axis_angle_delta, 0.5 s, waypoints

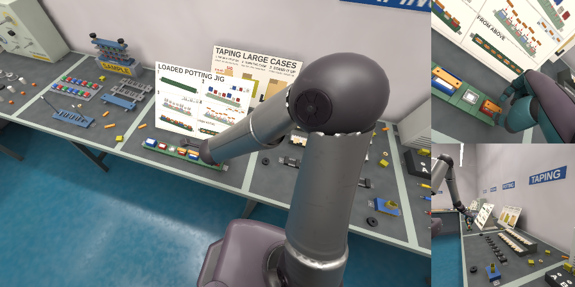R 361 296 69, -7 0 -100, 100 1 -7, 11, tips 15 28 125, 15 65 125, 7 44 74, -10 41 66, -21 39 59. Base. Head 20 57. Camera 8 180 741, 52 18 -84, 34 -94 0

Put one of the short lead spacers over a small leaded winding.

position: 10.1 -16.8 4.5; rotation: -0.56 -0.19 0.81 23.0; gripper: 1.3; thumb: 0.0 -0.1 0.0; index: 0.0 0.1 0.0; middle: 0.0 0.0 0.0; ring: 0.0 0.0 0.0; little: 0.0 0.0 0.0
head: -0.1 0.0
